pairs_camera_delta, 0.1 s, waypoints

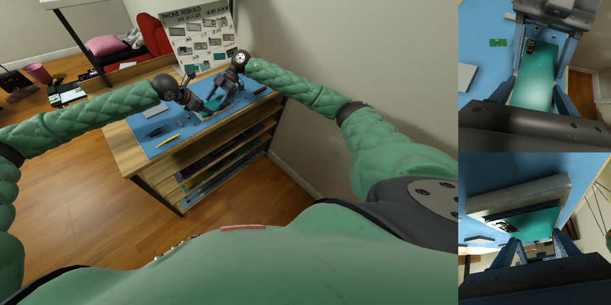R -74 -231 708, -60 75 27, 62 66 -43, 74. L -106 -209 698, 53 6 85, 62 66 -43, 75. Base. Camera 506, 0 -55 -83

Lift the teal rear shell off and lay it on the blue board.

R: position x=+0 y=-2 z=-3 rotation rx=-0.4 ry=+0.7 rz=+0.3 grip=-10 | L: position x=+1 y=+3 z=+6 rotation rx=-0.4 ry=-0.3 rz=-0.1 grip=-5 | base forward=+0 left=+1 turn_left=+0.0
